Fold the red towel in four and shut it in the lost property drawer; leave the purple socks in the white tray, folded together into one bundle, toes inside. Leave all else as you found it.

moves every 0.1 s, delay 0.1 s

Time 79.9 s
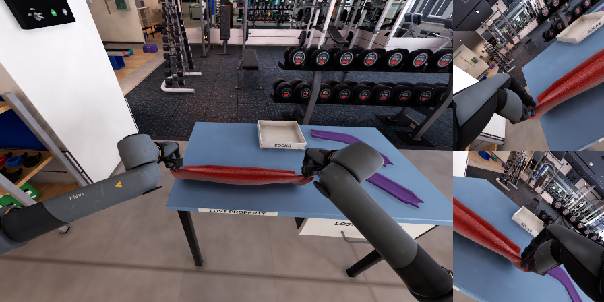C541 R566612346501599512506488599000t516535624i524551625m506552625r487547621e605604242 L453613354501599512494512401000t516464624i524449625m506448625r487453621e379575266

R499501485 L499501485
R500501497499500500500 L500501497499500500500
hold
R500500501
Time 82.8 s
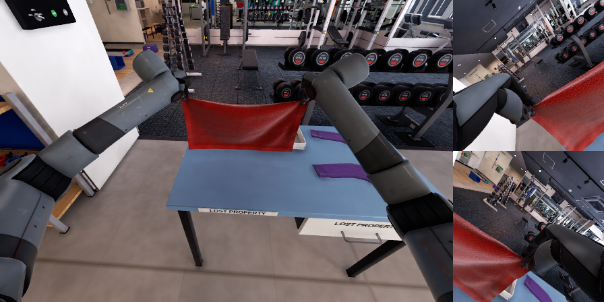C541 R570572409501593536502464593000t516535624i524551625m506552625r487547621e587575290 L457572416503593536491536407000t516463624i524449625m506448625r487453621e409566304

L499499499
hold
R501500499501500500500
R501501501
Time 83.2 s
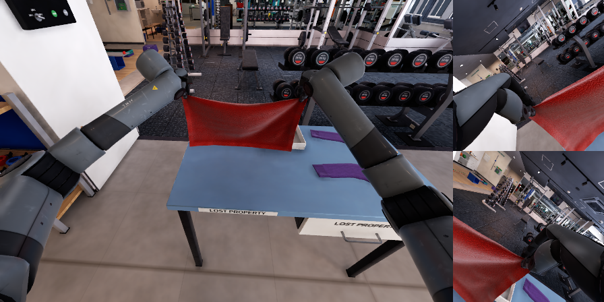C541 R570572410501593537502463593000t516535624i524551625m506552625r487547621e588576291 L457572418503593537491537408000t516463624i524449625m506448625r487453621e409567304

hold
hold
hold
hold
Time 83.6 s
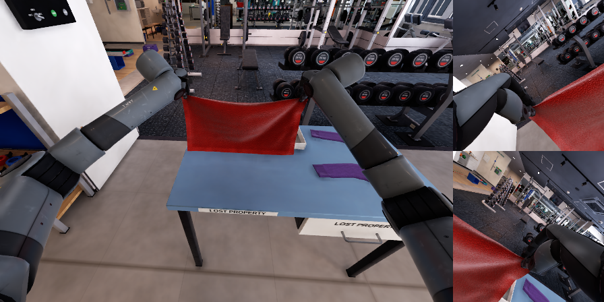C541 R570572410501593538502462593000t516535624i524551625m506552625r487547621e588576291 L457572417503593537491537408000t516463624i524449625m506448625r487453621e409567304

hold
hold
hold
hold
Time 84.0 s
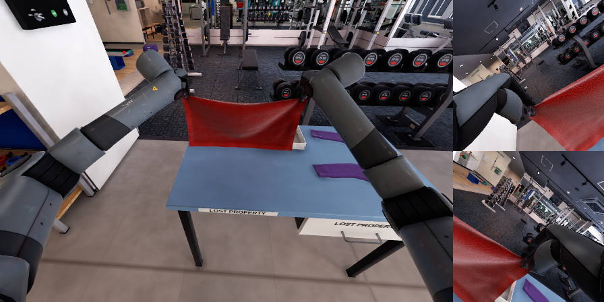C541 R570572410501593537502462593000t516535624i524551625m506552625r487547621e588576290 L457572417503593537491537408000t516463624i524449625m506448625r487453621e409567304

hold
hold
hold
hold
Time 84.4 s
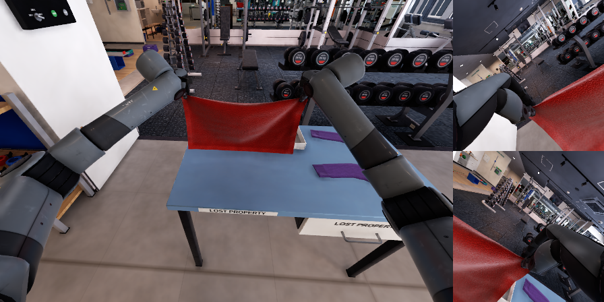C541 R570572410501593538502462593000t516535624i524551625m506552625r487547621e588576291 L457572417503593537491537408000t516463624i524449625m506448625r487453621e409567304

hold
hold
hold
hold
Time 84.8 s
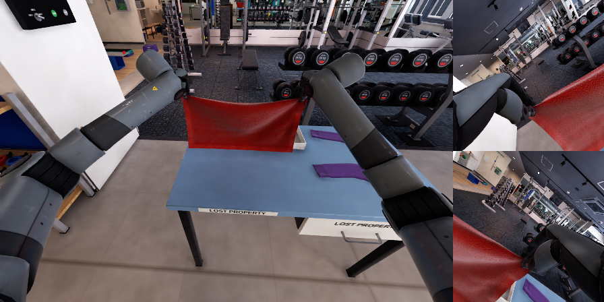C541 R570572410501593538502462593000t516535624i524551625m506552625r487547621e588576291 L457572417503593537491537408000t516463624i524449625m506448625r487453621e409567304

hold
hold
hold
hold
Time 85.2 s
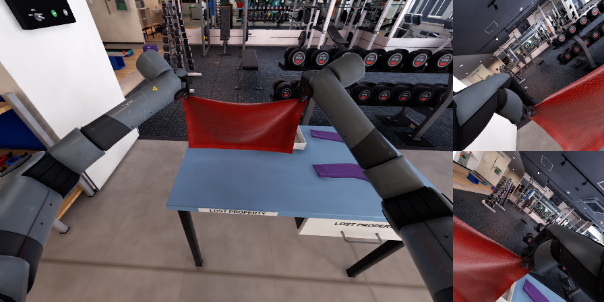C541 R570572410501593537502462593000t516535624i524551625m506552625r487547621e588576291 L457572417503593537491537408000t516463624i524449625m506448625r487453621e409567304

hold
hold
hold
hold
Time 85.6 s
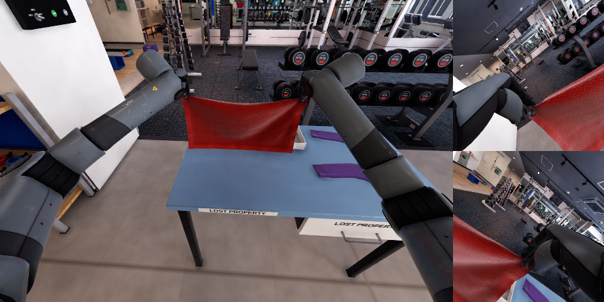C541 R570572410501593538502462593000t516535624i524551625m506552625r487547621e588576291 L457572417503593537491537408000t516463624i524449625m506448625r487453621e409567304

hold
hold
hold
hold
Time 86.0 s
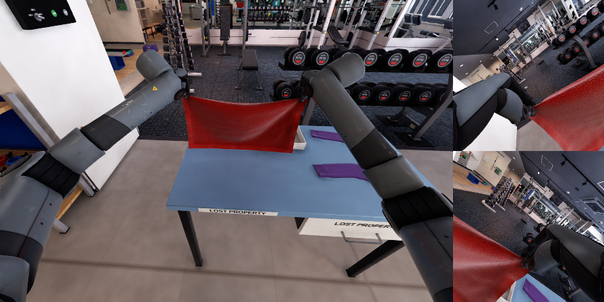C541 R570572410501593538502462593000t516535624i524551625m506552625r487547621e588576291 L457572417503593537491537408000t516463624i524449625m506448625r487453621e409567304

hold
hold
hold
R499510490499502500500 L499510490499499500500
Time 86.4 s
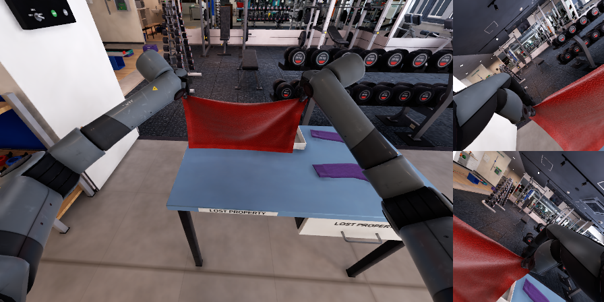C541 R570572410501593538502462593000t516535624i524551625m506552625r487547621e588576291 L457572417503593537491537408000t516463624i524449625m506448625r487453621e409567304

R499520479497503500500 L498519479497498500500
R499521471496503500500 L497521471496497500500
R499516467496502500500e515516481 L497516467496498500500e480506484
R498514464495500501500 L497513465496499501500
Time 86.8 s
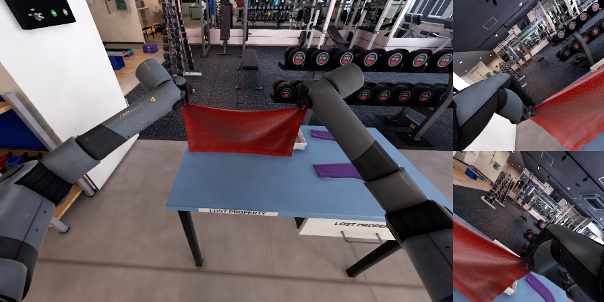C541 R570579400502594534506466594000t516535624i524551625m506552625r487547621e592584283 L456580408502594533494533406000t516463624i524449625m506448625r487453621e402571298

R498513463495500501500 L497512464495500501500
R498515464495500500500 L498515465495500500500
R498520466495500500500 L497519466495500500500
R498524468495500500500 L497523468495500500500
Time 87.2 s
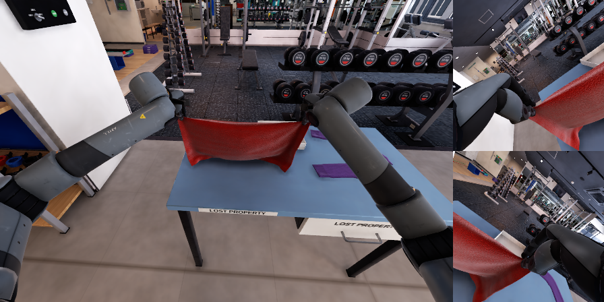C541 R569586385502596528506472596000t516535624i524551625m506552625r487547621e598591274 L455586392502596527494527404000t516463624i524449625m506448625r487453621e394573290

R498526469495500500500 L498526470495500500500
R498527470495499500500 L498527470496500501500e486502482
R499527471495499501500 L497527470496500501500
R499528471495500501500 L498528471495500500500
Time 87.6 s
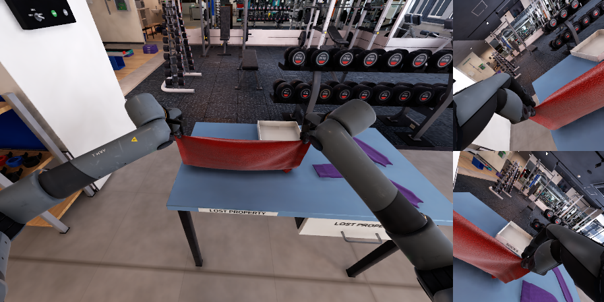C541 R568597371501598521506479598000t516535624i524551625m506552625r487547621e601598263 L454597379501598521494521403000t516463624i524449625m506448625r487453621e387575281

R499529472496500500500 L498529473495500500500
R498529473496500500500 L498529473496500501500
R498527475496500500500 L498528475496500501500
R499517484 L499517485
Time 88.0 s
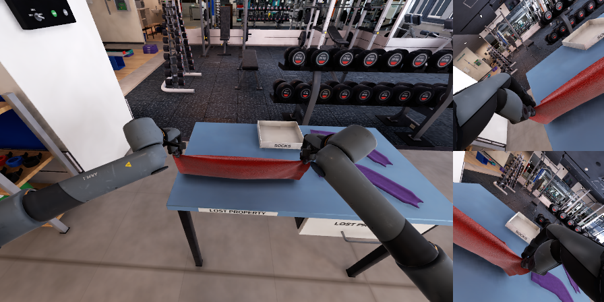C541 R567610359501599516506484599000t516535624i524551625m506552625r487547621e603603252 L454610366501599515494515401000t516463624i524449625m506448625r487453621e384578274

L499505495
R500501500499500500500
hold
hold
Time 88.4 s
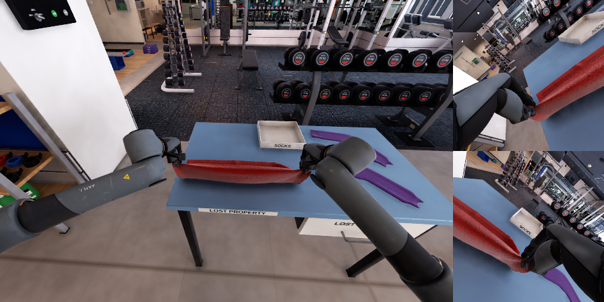C541 R567613356501599514506486599000t516535624i524551625m506552625r487547621e603603250 L453613364500599514494514401000t516463624i524449625m506448625r487453621e383578273

hold
hold
L500500500
hold
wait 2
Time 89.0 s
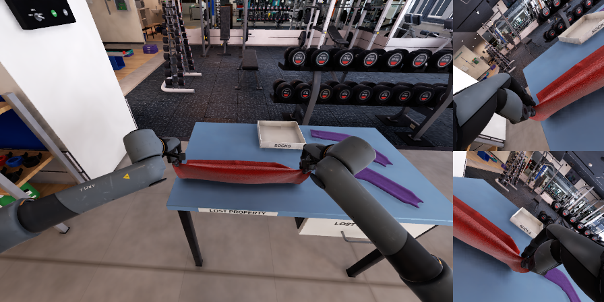C541 R567613356501599514506486599000t516535624i524551625m506552625r487547621e603603251 L453613364500599514494514401000t516463624i524449625m506448625r487453621e383578273

R500501491e504498494 L500501491
R499502483499500500500 L499502483499500500500
R499503479498500500500 L498502479498500500500
R499502479498500500500 L498503479498500500500
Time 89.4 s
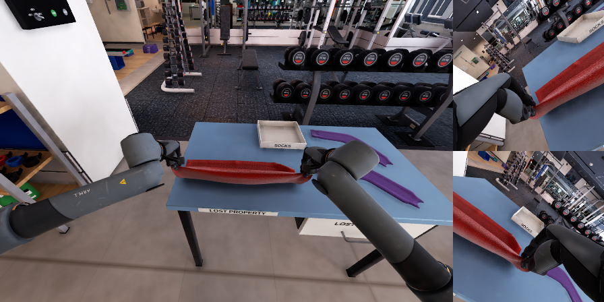C541 R567614350501599513506487599000t516535624i524551625m506552625r487547621e604604246 L453614358500599512494512401000t516463624i524449625m506448625r487453621e381577270

R499503479498500500500 L499503479498500500500
R499503481 L499503481
R500502488499500500500 L499502488
hold
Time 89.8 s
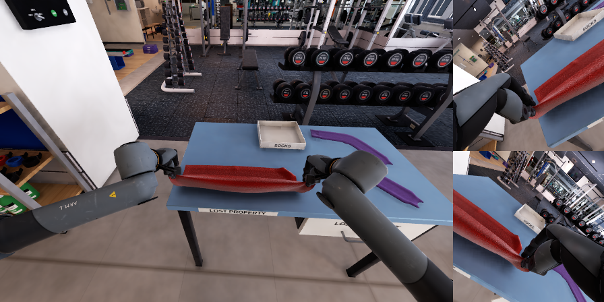C541 R566615343501599511506489599000t516535624i524551625m506552625r487547621e605604240 L453615350501599511494511401000t516463624i524449625m506448625r487453621e379576265

hold
L500500501499500500500
hold
hold
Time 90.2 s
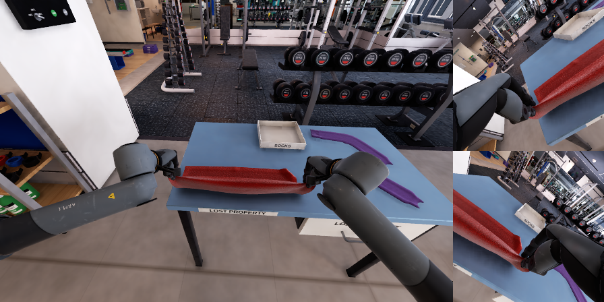C541 R566615343501599511506489599000t516535624i524551625m506552625r487547621e605604240 L453615350501600510494510401000t516463624i524449625m506448625r487453621e379576265

hold
hold
hold
R501507515502500500500 L501507515502500500500
R501514530504500500500 L503514529504500500500
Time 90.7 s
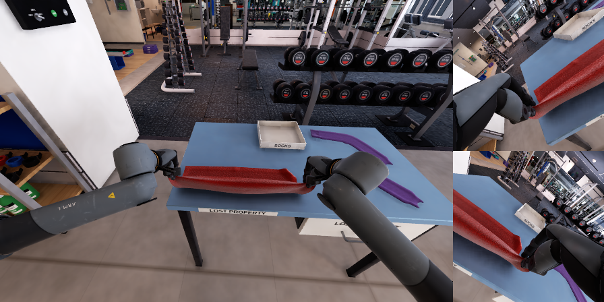C541 R566615344501599511506489599000t516535624i524551625m506552625r487547621e605605242 L453615351501599510494510401000t516463624i524449625m506448625r487453621e380577266

R501518536504499500500 L504519535505500500500e514517516
R501519535505499500500 L504520534505499499500
R501518530505500500500 L503518529505499499500
R501517525505500500500 L502517524505500500500
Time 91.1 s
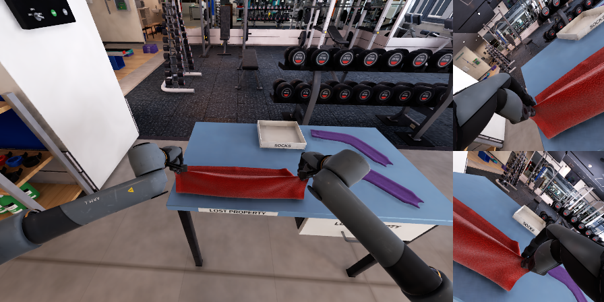C541 R567623358501599517505483598000t516535624i524551625m506552625r487547621e601606248 L454623365501599517495517402000t516463624i524449625m506448625r487453621e386584272

R501516524506500500500 L501517523505500500500
R501519523506500500500 L501519523505500499500
R501519523505500500500 L501519523505500499500
R501518523505500499500 L501518522505500500500
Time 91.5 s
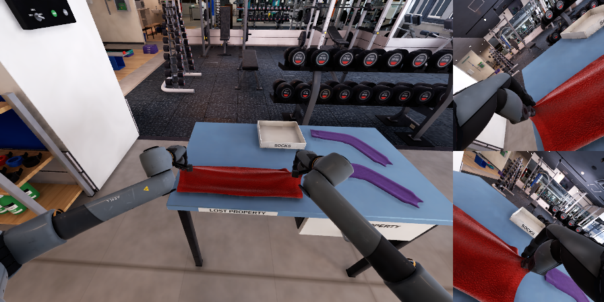C541 R568631369501597524505476597000t516535624i524551625m506552625r487547621e597608252 L455631376501597524494524403000t516463624i524449625m506448625r487453621e391590275

R501518522505500499500 L502518522505500500500
R501517520505500500500 L502517521505499499500
R501510513 L501511513
hold
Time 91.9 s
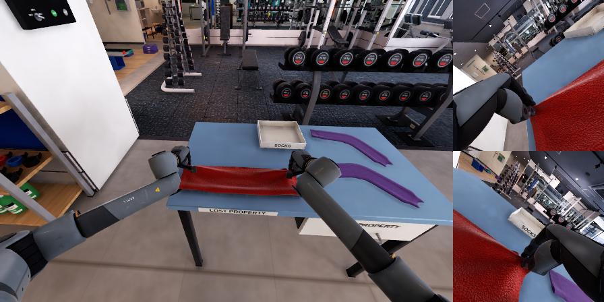C541 R568638378502595530505470595000t516535624i524551625m506552625r487547621e592610255 L456638385502595530495530405000t516463624i524449625m506448625r487453621e397595277

R500499500
hold
hold
hold
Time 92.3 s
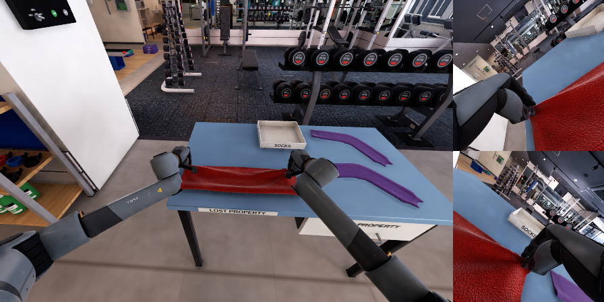C541 R568638379502595531505469595000t516535624i524551625m506552625r487547621e592610256 L456638386502595530495530405000t516463624i524449625m506448625r487453621e397596278

R500500501t505536483i498480490m500491494r500503500 L500500502t505466484i498520491m500509495r500498500
R500500502t502516494i500501500m500505499r499511501 L500500503t503485493i500500499m500496498r499492500
R500500504t501489499i502520500m500518500r497529502 L500500504t501510499i502482500m500481500r498476501
R500499504t500476500i503527500m500528500r497528501 L500499504t501521500i502475500m500477500r498475500
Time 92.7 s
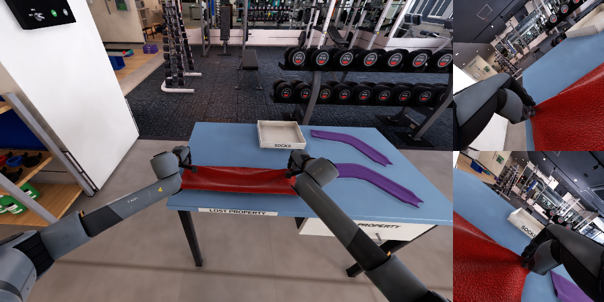C541 R568638380502595531505469595002t516537624i524554626m506556625r487554622e592610256 L455639387502595530495530405001t516463623i524448625m506445624r487448621e398596278

R500494504t500472500i502524498m500524499r498518499 L501494504t501525501i502476498m500481500
R501487503t500484500i501514499m500513499r499508498e504494505 L502487504500501500500t500515501m500490500r499490499e498491506
R501475498t500495500m500503500r500505499e509491503 L506476502500502501500t500505500i501495499r499494500
R500467493500499500500r500503499 L512470500500505501500i500499500
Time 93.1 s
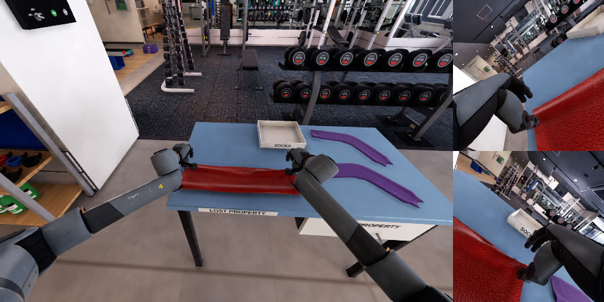C541 R568634381502595531505469595053t517512623i527580625m506582624r485579622e594608258 L456635388502595530494530405047t517485624i526422624m506422624r485424621e397592280

R500475491499496500500t500501500 L515478498499510502500t500499500
R500487491498494500500 L516490497499515503500
R501494491498494500500 L518498497498518504500
R500495490499493499500 L520501496498519504500
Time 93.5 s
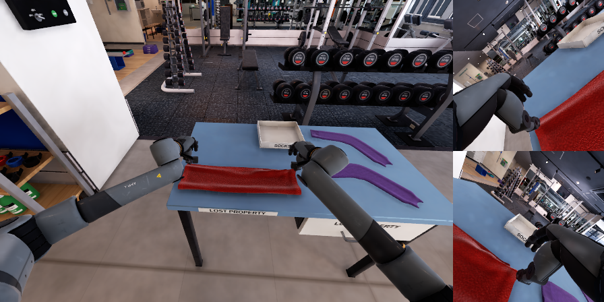C541 R568625377500596529499471596052t517512624i527581625m506581625r484581621e599604257 L463627388503596529477529407046t517485624i526422624m506422625r485422621e396587284

R500496488499493499500 L521501495498519503500
R501496486498494500500 L523502495498518503500
R500496486498494500500 L523502495498518504500
R500496487498493500500 L523502495498518504500
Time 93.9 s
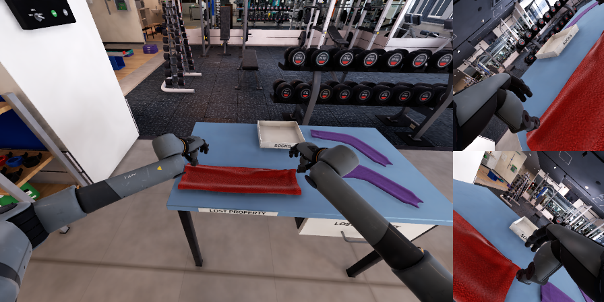C541 R568623372498596527490473596052t517513624i527581625m506581625r484581621e603602253 L472628386505597524451524416046t517484624i526422624m506422625r485422621e397581289

R500497486498493500500 L523502495498518503500
R500497486498493500500 L524502494498518503500e508482516
R500496486498493499500 L523501494498519504500
R501496486498494499500 L523501495498519504500
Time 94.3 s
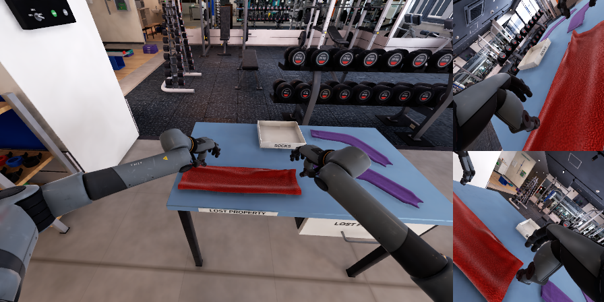C541 R568622366496597524479475595052t517513624i527581625m506581625r484581621e608598249 L482630383506598520429518432046t517484624i526422624m506422625r485422621e400574296

R500497486498494500500 L524502494498518503500
R500497486498493500500 L523503494498518503500
R500496486498493500500 L523502494498518504500
R500496486498494500500 L524502494498519504500
